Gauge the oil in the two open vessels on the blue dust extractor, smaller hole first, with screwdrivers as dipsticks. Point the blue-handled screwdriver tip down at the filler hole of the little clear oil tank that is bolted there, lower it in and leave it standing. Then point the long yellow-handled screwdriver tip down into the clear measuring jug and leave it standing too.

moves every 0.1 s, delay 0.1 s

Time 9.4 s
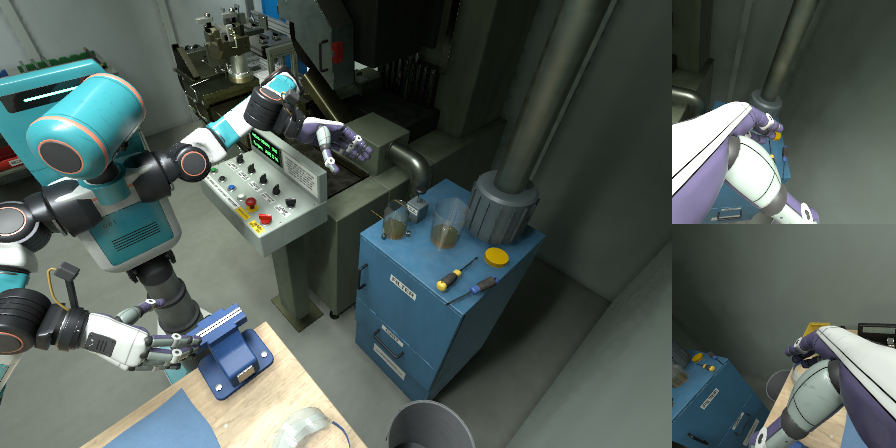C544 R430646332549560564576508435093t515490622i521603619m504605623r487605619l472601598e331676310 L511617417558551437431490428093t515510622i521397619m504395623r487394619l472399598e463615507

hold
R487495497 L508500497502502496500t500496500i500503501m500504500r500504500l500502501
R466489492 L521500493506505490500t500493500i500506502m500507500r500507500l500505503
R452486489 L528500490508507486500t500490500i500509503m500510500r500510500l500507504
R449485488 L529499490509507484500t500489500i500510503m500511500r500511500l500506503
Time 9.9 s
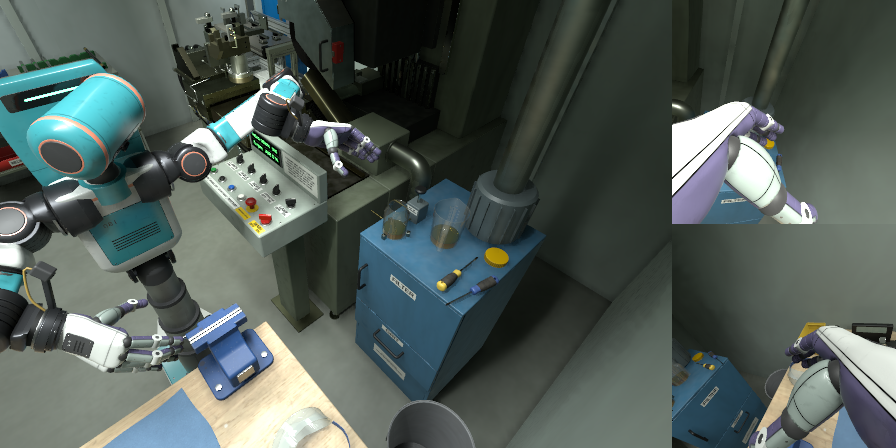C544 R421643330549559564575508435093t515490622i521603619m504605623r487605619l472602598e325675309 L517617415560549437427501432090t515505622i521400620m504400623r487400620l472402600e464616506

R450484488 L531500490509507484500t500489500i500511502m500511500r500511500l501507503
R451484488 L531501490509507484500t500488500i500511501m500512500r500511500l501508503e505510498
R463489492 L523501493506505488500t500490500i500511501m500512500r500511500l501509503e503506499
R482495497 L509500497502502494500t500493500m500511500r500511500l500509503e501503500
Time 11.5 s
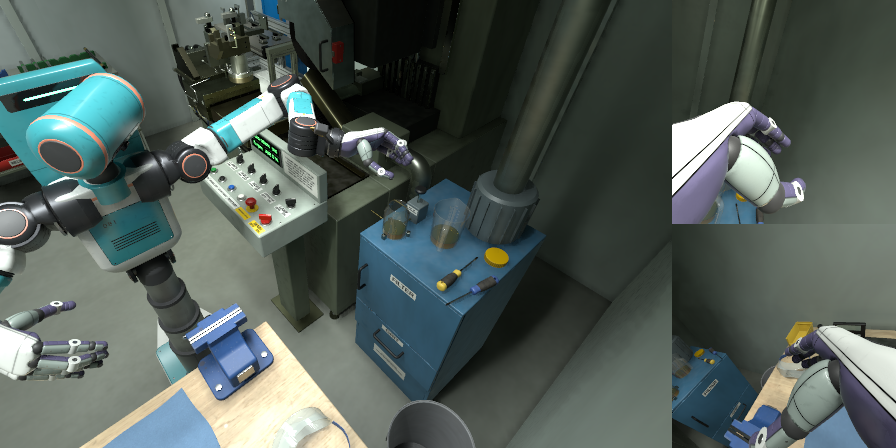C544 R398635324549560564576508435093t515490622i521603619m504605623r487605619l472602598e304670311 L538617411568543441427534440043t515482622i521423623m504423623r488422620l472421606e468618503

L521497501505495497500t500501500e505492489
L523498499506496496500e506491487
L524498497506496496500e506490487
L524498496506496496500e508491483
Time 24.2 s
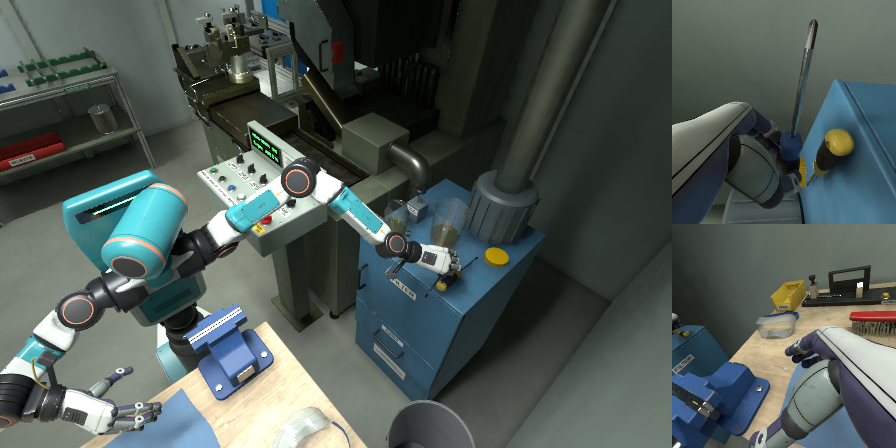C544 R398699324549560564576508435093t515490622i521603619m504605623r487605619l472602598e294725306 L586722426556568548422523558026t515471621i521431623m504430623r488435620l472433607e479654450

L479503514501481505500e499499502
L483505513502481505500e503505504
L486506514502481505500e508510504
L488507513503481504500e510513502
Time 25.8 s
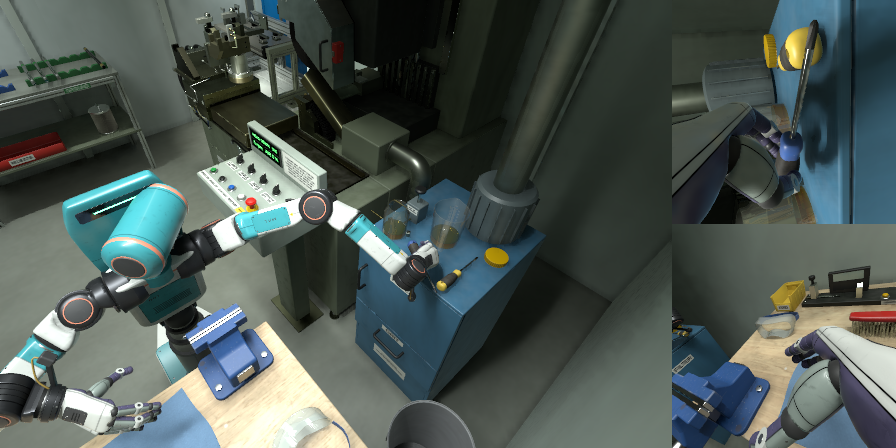C544 R398699324549560564576508435093t515490622i521603619m504605623r487605619l472602598e294725306 L571732445483560578404506474026t515471621i521431623m504430623r488435620l472433607e490673441

L499515499496498499500
L499514500496498499500
L499509500
L499504500
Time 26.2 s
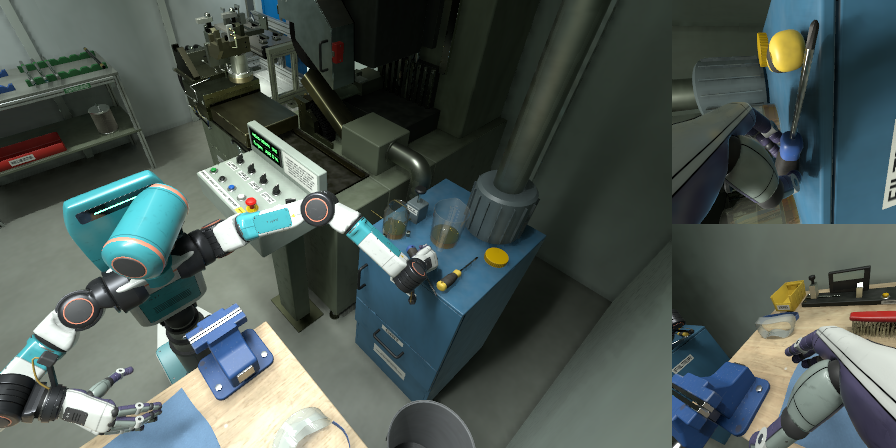C544 R398699324549560564576508435093t515490622i521603619m504605623r487605619l472602598e294725306 L571738444482563575404506472026t515471621i521431623m504430623r488435620l472433607e491675442

L499502500t500489497i499508499m500505499
Lt500496499i500503500m500502500
Lt500501500i500499500m500499500
Lr500499500l500499500
Lt500501500i500499500r500498500l500498500
Lt500501500m500499500
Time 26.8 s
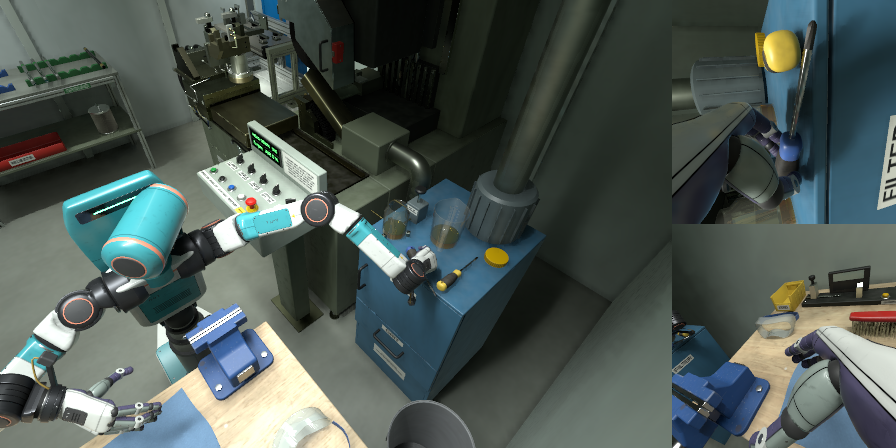C544 R398699324549560564576508435093t515490622i521603619m504605623r487605619l472602598e294725306 L570738444482563575404506472029t515473621i521429623m504428623r488434620l472433607e491675442

Lt500503500i500497500m500497500r500496500l500496500
Lt500508500i500495500m500493500r500493500l501495500
Li500495500r500490500l500491500
Lm500497500l501495500
Lm500501500l500496500
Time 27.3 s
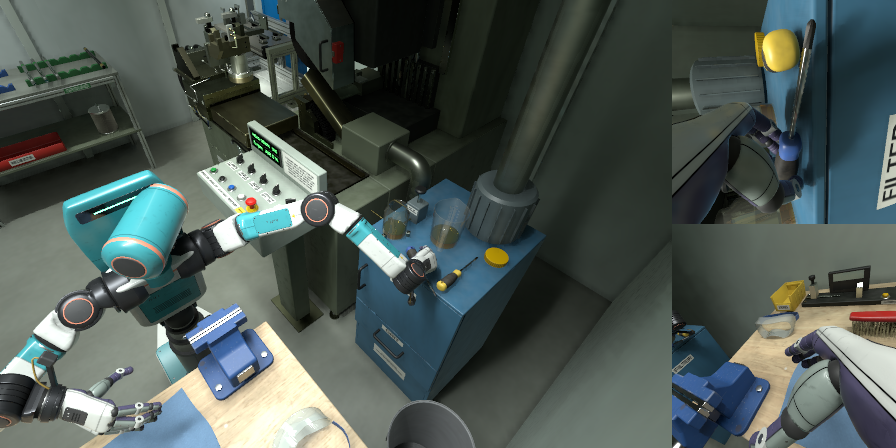C544 R398699324549560564576508435093t515490622i521603619m504605623r487605619l472602598e294725306 L570739444482563575404506472040t515479621i521425623m504422623r488427620l472426608e491675442

Lt500501501l500498500
L500499500499500499500
L500497502493501496500
L499494504487502494500l500499500
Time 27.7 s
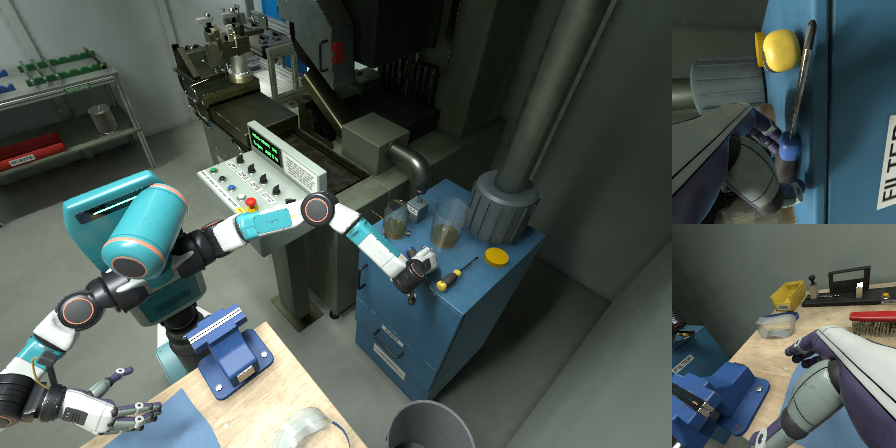C544 R398699324549560564576508435093t515490622i521603619m504605623r487605619l472602598e294725306 L571739444482564575404506472043t515481622i521424623m504423623r488423620l472422607e491675442

L497493505484503492500
L498494504484503492500
L498496504485503492500
L498496503486503492500
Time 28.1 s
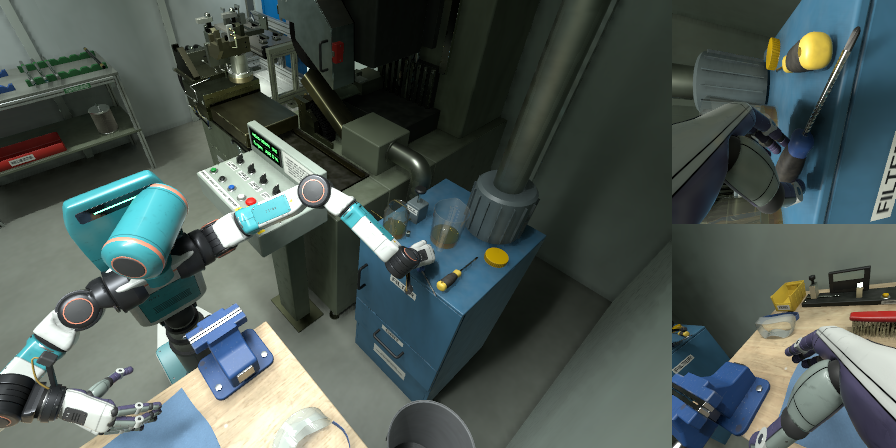C544 R398699324549560564576508435093t515490622i521603619m504605623r487605619l472602598e294725306 L570737445492580560404511474043t515481622i521424623m504423623r488423620l472421607e488671457

L498497502491502495500
hold
hold
L500500500
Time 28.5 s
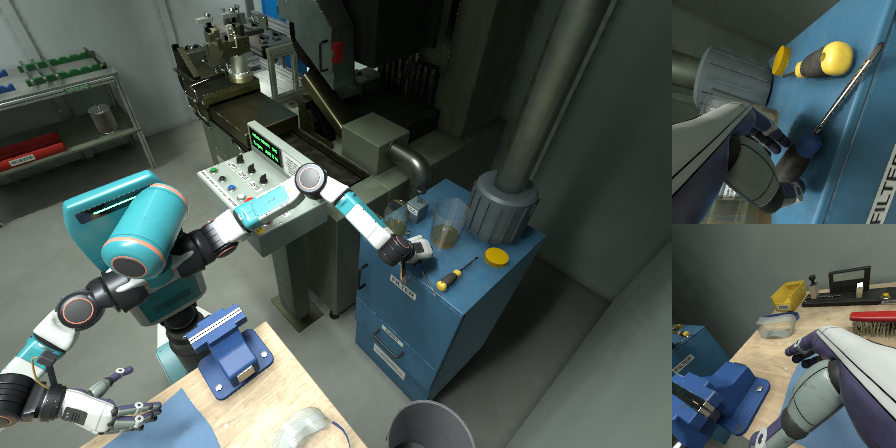C544 R398699324549560564576508435093t515490622i521603619m504605623r487605619l472602598e294725306 L570736446501588548404514475043t515481622i521424623m504423623r488423620l472421607e485671467

Le500497496
L500500500e497488489
Le495480481
Le494477476
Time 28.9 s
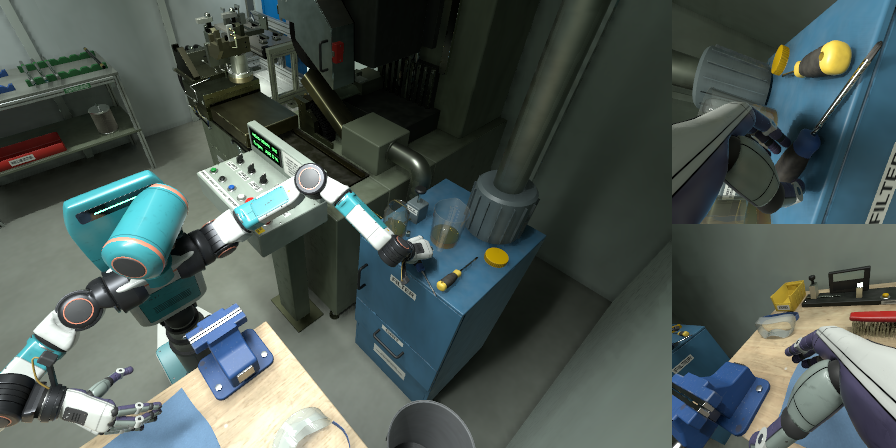C544 R398699324549560564575508435093t515490622i521603619m504605623r487605619l472602598e294725306 L570736446500587549404514475043t515481622i521424623m504423623r488423620l472421607e484666462

L500499500499500500500e494478473
Le494481472
Le493483470
Le494487474
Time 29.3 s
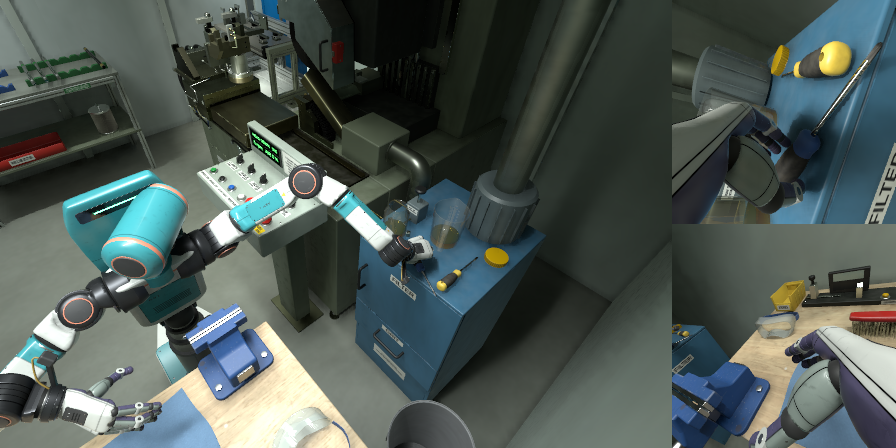C544 R398699324549560564575508435093t515490622i521603619m504605623r487605619l472602598e294725306 L570736446500588548404514475043t515481622i521424623m504423623r488423620l472421607e481658450

hold
L499499501
hold
hold
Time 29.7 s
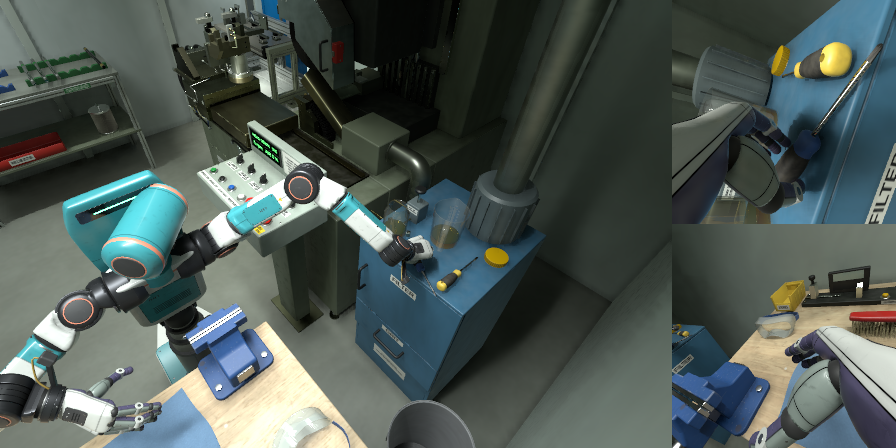C544 R398699324549560564576508435093t515490622i521603619m504605623r487605619l472602598e294725306 L570736446500588548404514475043t515481622i521424623m504423623r488423620l472421607e481656447

hold
L499499503494501497500e497498517
L499498505487502493500e493498537
L498498506484503491500e491501547
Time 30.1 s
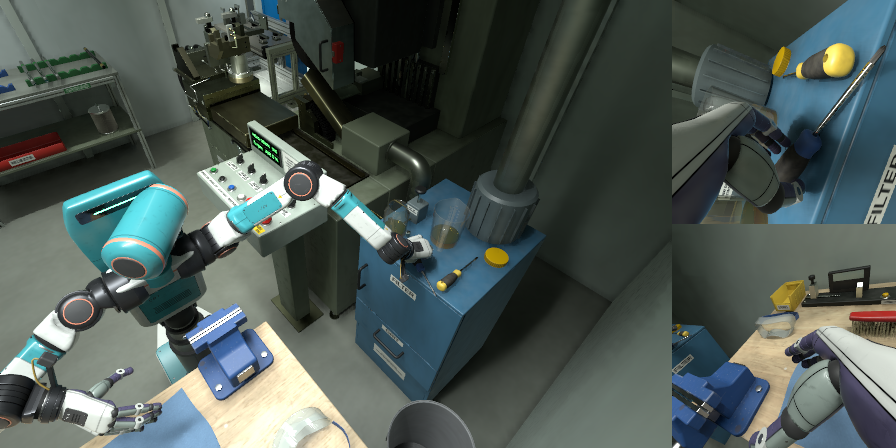C544 R398699324549560564576508435093t515490622i521603619m504605623r487605619l472602598e294725306 L570736446505592540405516475043t515481622i521424623m504423623r488423620l472421607e479656455

L498499504484503492500e491506547
L498500503484503492500
L498500504484503492500
L498501504484503492500
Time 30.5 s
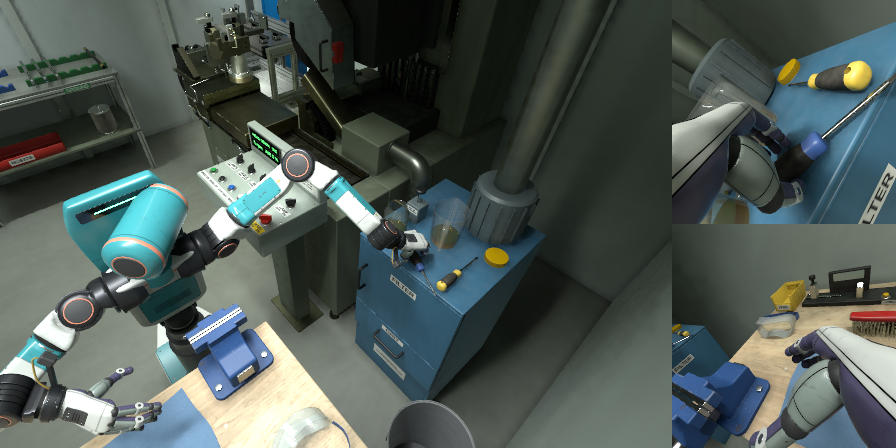C544 R398699324549560564576508435093t515490622i521603619m504605623r487605619l472602598e294725306 L570736447517597519406521475043t515481622i521424623m504423623r488423620l472421607e476657469

L499502504484503492500
L499503504485503492500
L498503503486503492500
L499502501491502495500
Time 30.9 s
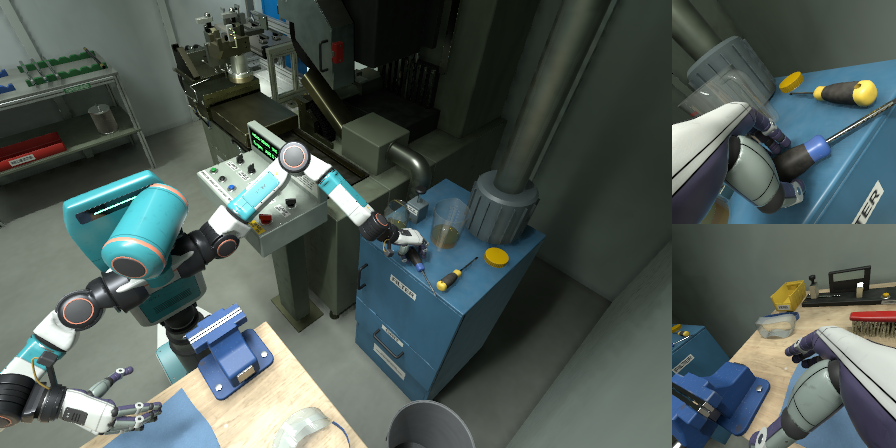C544 R398699324549560564576508435093t515490622i521603619m504605623r487605619l472602598e294725306 L570737448529596495407527473043t514481622i521424623m504423623r488423620l472421607e472661483

Lt501501500
hold
L500501500500500500500t501499500i500504500m500502500r500503500l500502500
L500501501t501496500i500507500m500505500r500506500l500505501
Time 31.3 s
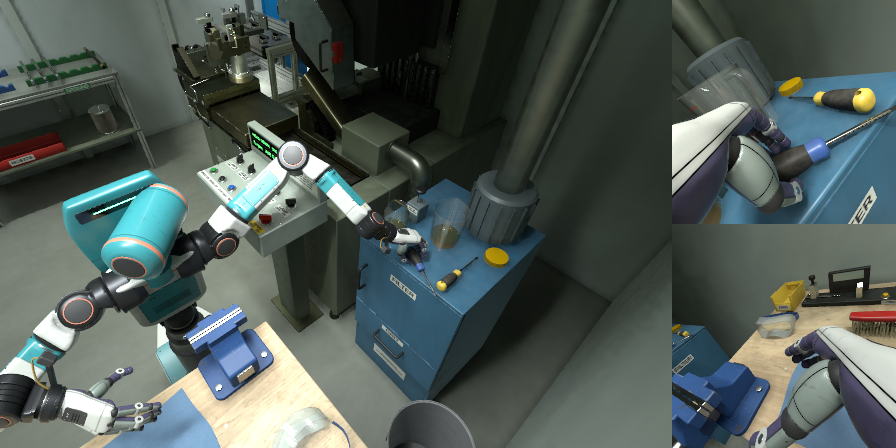C544 R397699324549560564576508435093t515490622i521603619m504605623r487605619l472602598e294725306 L570737447531594489408528473041t514480622i521424623m504423623r488423620l472421607e470664488

Lt501492500i500507500m500508500r500509500l500508501
Lt501491500i500508500m500507500r500506500l500509501
Lt500497500m500505500r500506500l500505500
Lt500497499m500501499r500502499l500504500
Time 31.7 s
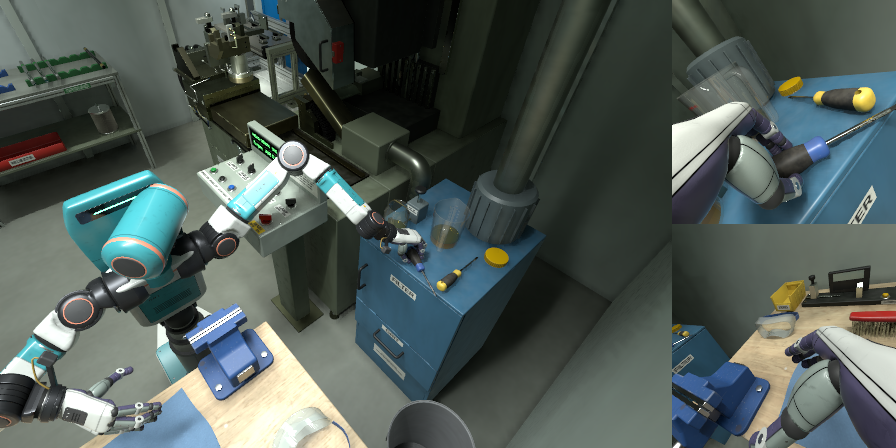C544 R398699324549560564576508435093t515490622i521603619m504605623r487605619l472602598e294725306 L570737447531594489408528473030t515475622i521431624m504429623r487430620l472430608e470664488

Lt501488496i499508498m500503498r500504499l500503500
Lt502479493i499512497m500504498r500504499
Lt502477492i499513496m500505498r500503499
Li499514497m500506499l501502500
